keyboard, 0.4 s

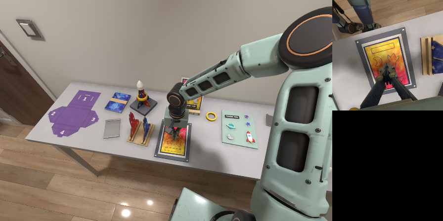R 41 665 355, -1 100 -5, -99 0 16, 0. Base. Camera 694, 0 79 61, 100 0 0

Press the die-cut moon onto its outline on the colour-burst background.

> d15 r34 e4 z37
